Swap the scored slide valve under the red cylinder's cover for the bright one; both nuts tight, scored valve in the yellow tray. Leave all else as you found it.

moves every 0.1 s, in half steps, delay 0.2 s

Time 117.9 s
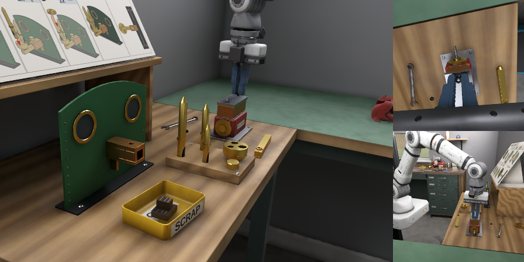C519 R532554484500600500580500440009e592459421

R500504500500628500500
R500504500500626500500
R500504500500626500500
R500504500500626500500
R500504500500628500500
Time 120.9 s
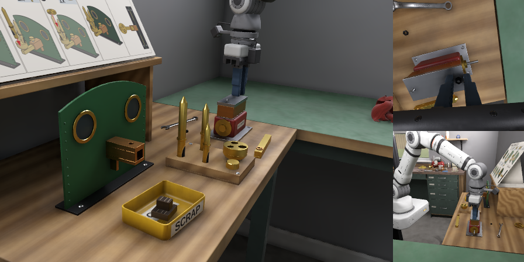C519 R532555484500600500555500584016e591459422

R500500500500376500500
R500498500500374500500
R500498500500374500500
R500498500500374500500
R500500500500374500500
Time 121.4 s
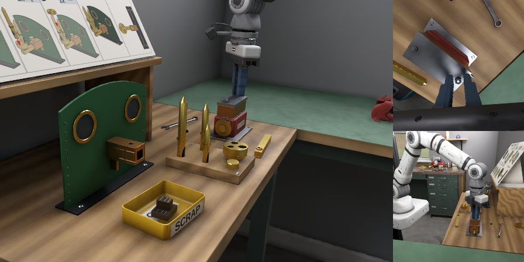C519 R532555484500600500457500590016e591459422

R500500500500374500500
R500500500500374500500
R500500500500374500500
R502498499499374498500
R502498499499374498500
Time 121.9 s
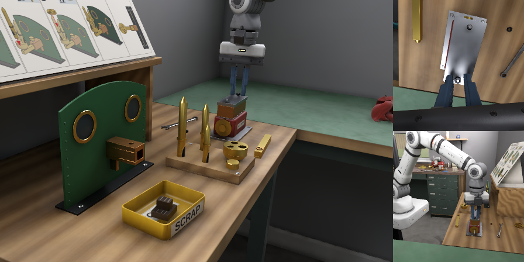C519 R532555484500600501400500504016e591459422

R500498500498374501500
R500500500498374501500
R500500500500374500500
R500500500500374500500
R500498500500374500500
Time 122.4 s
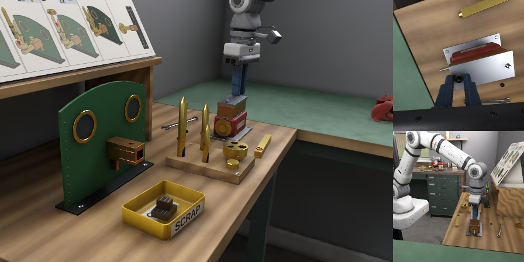C519 R532555484500600500451500413016e591459422

R500500500500374500500
R500500500500374500500
R500500500500374500500
R500498500500374500500
R500498500500374500500
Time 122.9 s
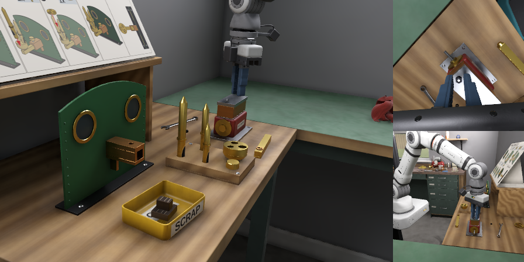C519 R532555484500600500555500416016e591459422

R500498500500382500500
R500500500500424500500
R502500499500468500500
hold
hold
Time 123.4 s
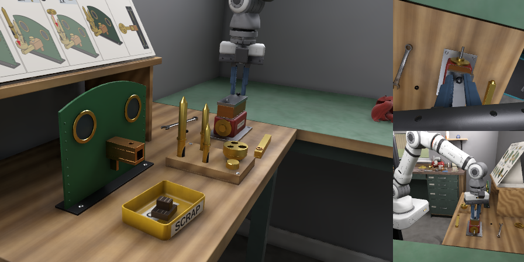C519 R532554484500600500599500489016e591459422

hold
R500500500500500500484
hold
hold
hold
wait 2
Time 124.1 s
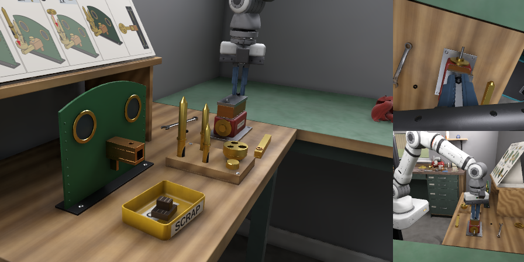C519 R532555484500600500599500490010e591459422

R499500498498528501500
R499500498498574501500
R499500498498610501500
R498500499500624500500
R498500499500626500500
R498500499500626500500
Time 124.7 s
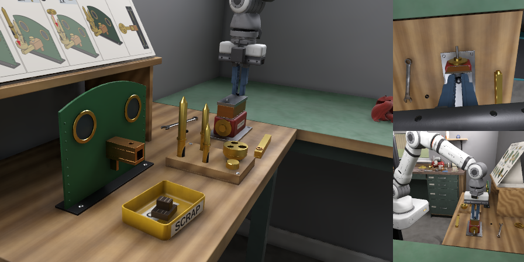C519 R532555484500600500586500450009e591459422

R498500499500626500500
R498500499500626500500
R498500499500626500500
R498500501500626500500
R498500501500626500500
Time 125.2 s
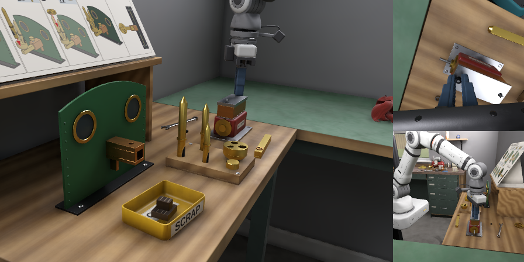C519 R532555484500600500495500400009e592459422

R498500501500626500500
R498500501500626500500
R498500501500624500500
R498500501500624500500
R498500501500626500500
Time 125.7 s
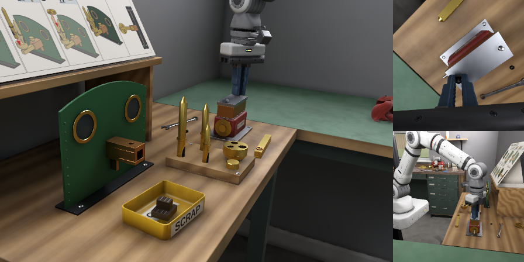C519 R532555483500600500409500458009e591459422

R498500501500626500500
R498500501500626500500
R500500500500626500500
R500500500500626500500
R500500500500626500500
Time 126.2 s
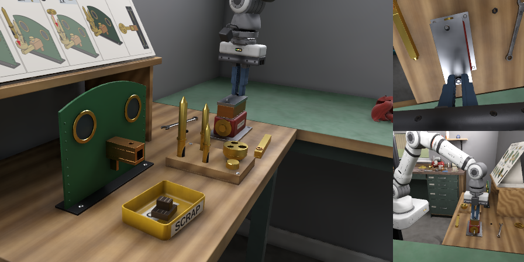C519 R532555483500600499421500561009e591459422

R500500500499626498500
R500500500499626498500
R500500500499626498500
R500500500500600500500
R500500500500554500500
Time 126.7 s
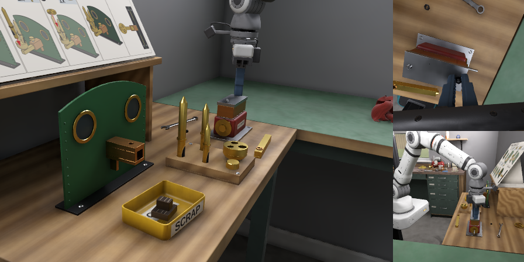C519 R532555484500600499518501598009e591459422

hold
hold
hold
R500500500500500500510
R500500500500500500507
hold
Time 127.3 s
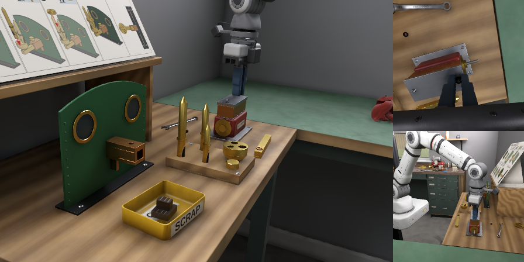C519 R532555484500600499559501581009e591459422

hold
hold
hold
R500498500500474500500
R500498500500428500500
R499500498501390502500
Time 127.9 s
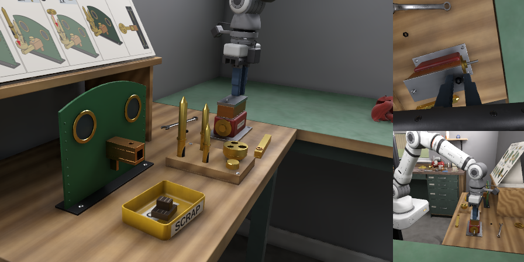C519 R532555484500600499559501581016e591459422

R499500498501376502500
R502500499500374500500
R502500499500374500500
R500500500500374500500
R500498500501374502500
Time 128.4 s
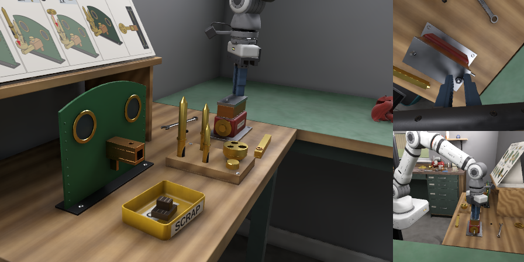C519 R532555484500600500467500595016e591459422

R500498500501374502500
R500500500500374500500
R500500500500374500500
R500500500500374500500
R502500499500374500500
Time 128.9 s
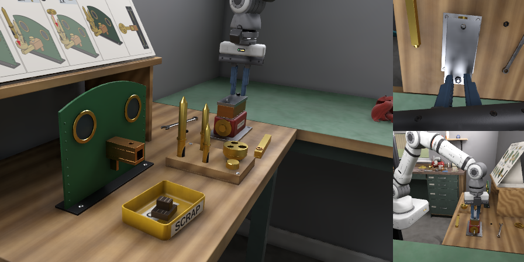C519 R532555484500600500401500515016e592459422

R500500500500374500500
R500500500500374500500
R500500500501374502500
R500498500501374502500
R500498500500376500500
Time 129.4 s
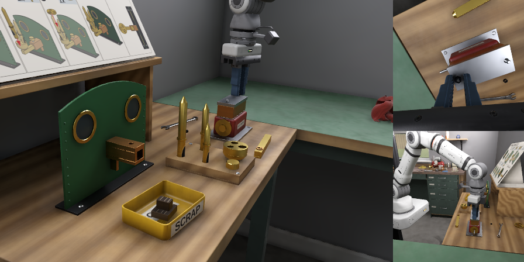C519 R532555484500600500441500419016e591459422

R500500500500374500500
R500500500500374500500
R502500499500374500500
R500500500500374500500
R500500500501374502500
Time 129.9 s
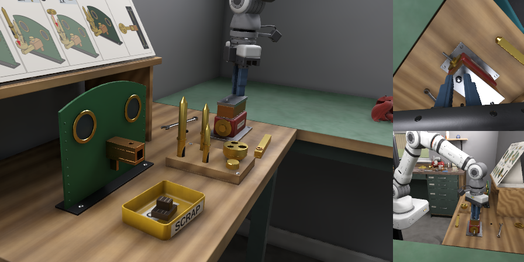C519 R532555484500600499545500411016e591459422

R500498500501374502500
R502498499501400502500
R500500500500448500500
R500500500500484500500
hold
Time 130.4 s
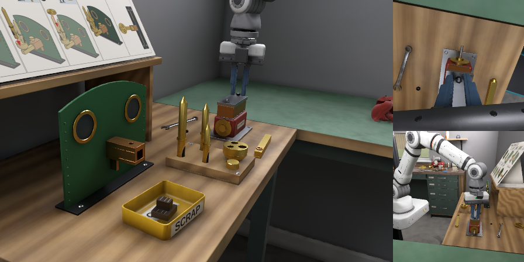C519 R532555483500600500599500487016e592459422

hold
R500500500500502500484
hold
hold
hold
hold
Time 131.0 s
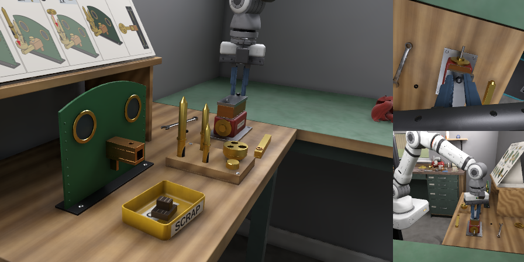C519 R532555484500600500599500489012e591459422

hold
R500500500500508500500
R500500500500548500500
R500500500502594499500
R500500500502620499500
R500500500500624500500
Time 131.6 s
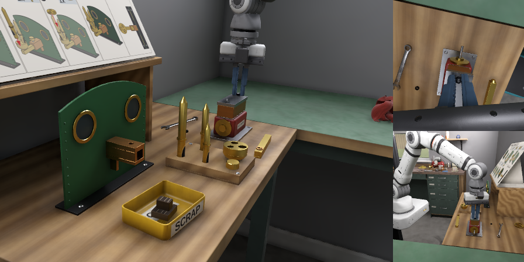C519 R532555484500600500597500477009e591459422

R500500500500626500500
R500500500500626500500
R500500500500626500500
R500500500500626500500
R500500500500626500500
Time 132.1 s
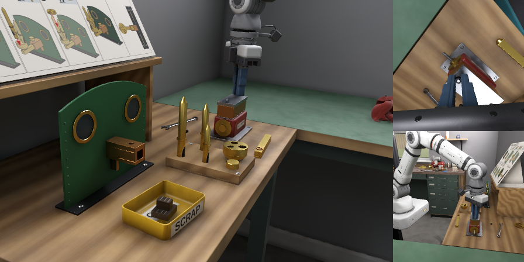C519 R532555484500600500527500404009e592459422

R500500500500626500500
R500500500500626500500
R500500500500626500500
R500500500500626500500
R500500500500626500500
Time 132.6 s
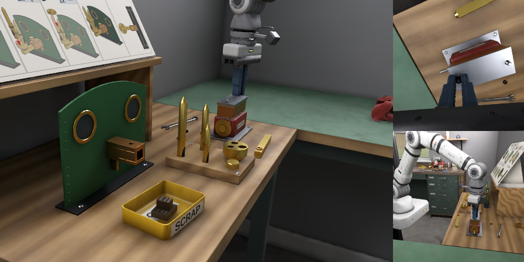C519 R532555484500600500427500431009e592459422

R500500500500626500500
R500500500500626500500
R500500500500626500500
R500500500500626500500
R500500500500626500500
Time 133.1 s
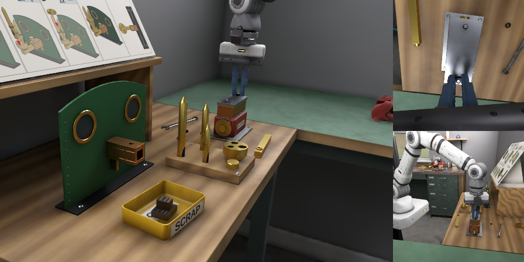C519 R532555484500600500406500533009e591459422

R500500500500624500500
R500500500500624500500
R500500500500626500500
R500500500500626500500
R500500500500618500500
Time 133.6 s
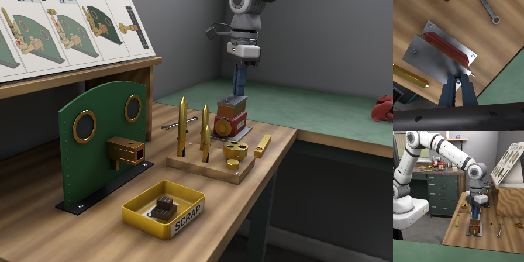C519 R532555484500600500485500599009e591459422

R500500500500578500500
hold
R500500500500506500500
hold
hold
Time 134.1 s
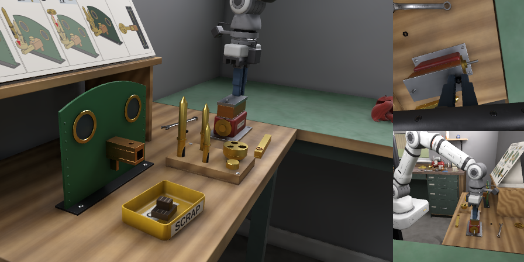C519 R532555484500600500559500581009e592459422

R500500500500500500510
R500500500500500500507
hold
hold
R500498500500474500500
R500498500500428500500
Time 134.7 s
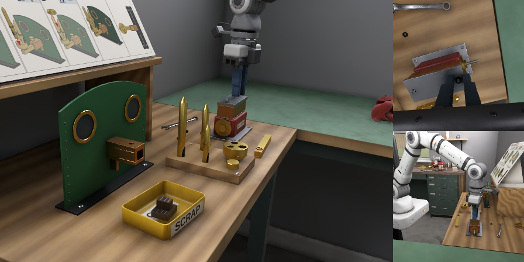C519 R532555484500600500559500580016e592459422

R500500500500390500500
R500500500500376500500
R500500500500374500500
R500500500500374500500
R500500500500374500500
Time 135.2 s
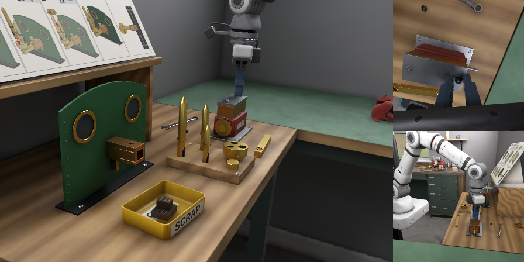C519 R532555484500600500500500600016e591459422

R500500500500374500500
R502498499500374500500
R502498499500374500500
R500500500500374500500
R500500500498374501500
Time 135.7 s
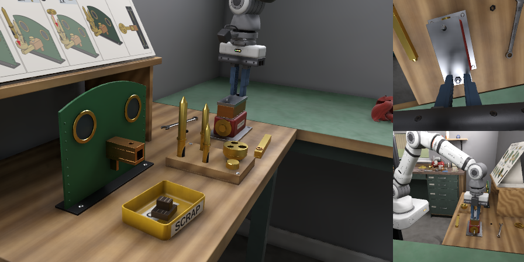C519 R532555484500600500411500546016e591459422

R499500498498374501500
R500498500500374500500
R500500500500374500500
R500500500500374500500
R500500500500374500500
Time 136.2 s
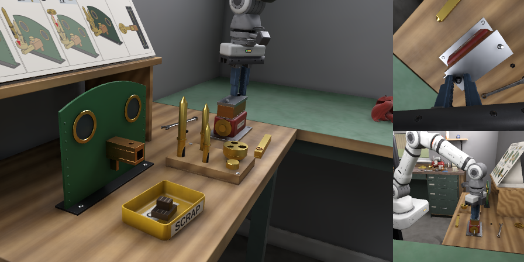C519 R532555484500600500418500442016e591459422

R500498500500374500500
R500500500500374500500
R500500500500374500500
R502500499500374500500
R502498499500376500500
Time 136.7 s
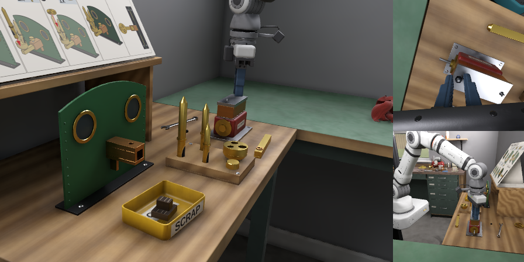C519 R532555484500600500514500401016e591459422

R500500500500376500500
R500500500501374502500
R500500500500400500500
R502498499500446500500
hold
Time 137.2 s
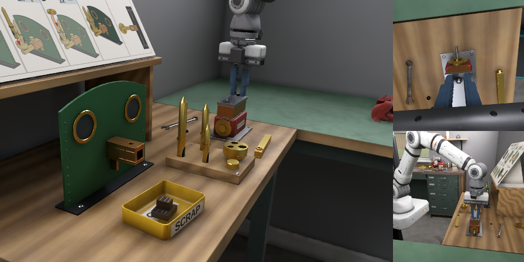C519 R532555484500600500594500466016e591459422

hold
R500500500
R500500500500500500484
hold
hold
hold
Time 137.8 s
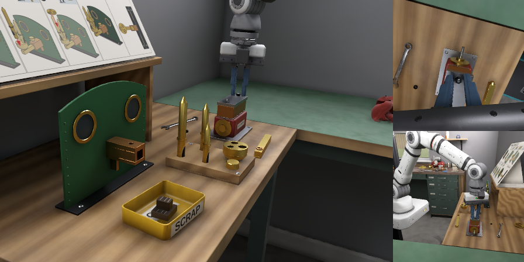C519 R532555484500600500599500489016e591459422

hold
hold
R500500500500508500500
R500500500500548500500
R500500500500594500500
R500500500500620500500
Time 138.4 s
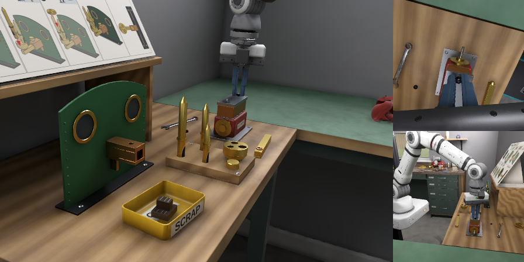C519 R532555484500600500599500488009e591459422

R500500500500626500500
R500500500500626500500
R500500500500626500500
R500500500500626500500
R500500500500626500500
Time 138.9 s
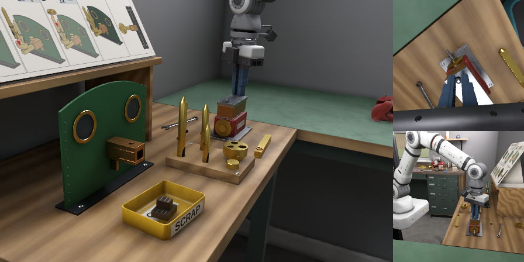C519 R532555484500600500547500412009e591459422

R498500501500626500500
R498500501500626500500
R498500501500624500500
R498500501500624500500
R500500500500626500500
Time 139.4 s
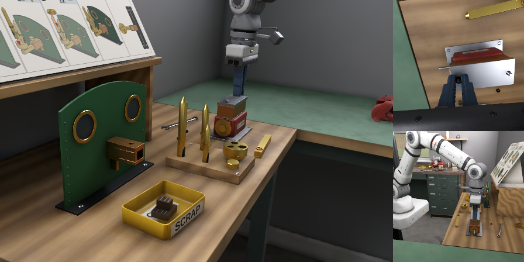C519 R532555484500600500444500417009e591459422

R500500500500626500500
R500500500500626500500
R500500500500626500500
R500500500500626500500
R500500500500626500500
